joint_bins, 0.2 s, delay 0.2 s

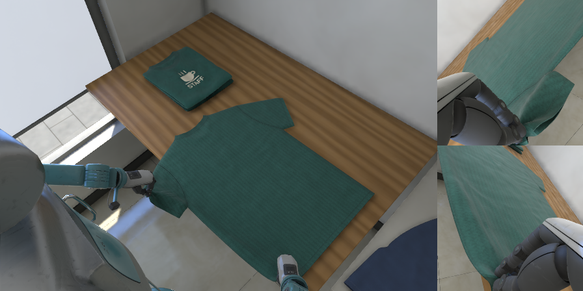R joints 24 48 -55 80 70 -27 -26, 427 -272 855, 2 2 -100, 76 65 3, 0, tips 15 35 125, 22 49 125, 4 50 126. L joints -11 40 -34 114 -3 -48 44, 315 219 873, 3 -1 -100, -98 17 -3, 0, tips 12 -42 124, 21 -43 123, 3 -50 126. Torso joints 483. Base. Camera 139 -389 1888, 38 46 -80, 72 -69 -6

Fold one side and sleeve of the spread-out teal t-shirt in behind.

124 125 137 133 103 122 157 0 128 128 128 128 128 128 128 128 128 134 129 131 136 136 116 126 0 128 128 128 128 128 128 128 128 128 128 128 128 128
